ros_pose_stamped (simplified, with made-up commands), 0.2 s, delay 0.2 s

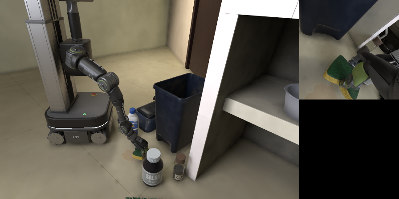R 462 -326 75, 1 0 -100, 94 -34 1, 45, tips 16 11 114, 25 75 114, 7 69 115, -11 72 112, -28 67 99. Camera 424 -1157 934, 7 87 -49, 100 -6 4
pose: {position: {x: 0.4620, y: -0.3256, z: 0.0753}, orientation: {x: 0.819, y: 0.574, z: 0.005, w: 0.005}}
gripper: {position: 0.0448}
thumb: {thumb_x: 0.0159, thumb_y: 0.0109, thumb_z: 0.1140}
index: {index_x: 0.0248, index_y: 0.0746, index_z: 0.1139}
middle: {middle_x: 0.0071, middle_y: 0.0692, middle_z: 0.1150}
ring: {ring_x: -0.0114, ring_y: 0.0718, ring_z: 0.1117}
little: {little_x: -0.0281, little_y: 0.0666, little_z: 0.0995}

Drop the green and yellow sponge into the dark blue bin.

pose: {position: {x: 0.4477, y: -0.3335, z: 0.1808}, orientation: {x: 0.819, y: 0.573, z: 0.009, w: 0.013}}
gripper: {position: 0.0297}
thumb: {thumb_x: 0.0161, thumb_y: 0.0241, thumb_z: 0.1132}
index: {index_x: 0.0247, index_y: 0.0719, index_z: 0.1139}
middle: {middle_x: 0.0068, middle_y: 0.0646, middle_z: 0.1135}
ring: {ring_x: -0.0114, ring_y: 0.0697, ring_z: 0.1114}
little: {little_x: -0.0279, little_y: 0.0655, little_z: 0.0994}
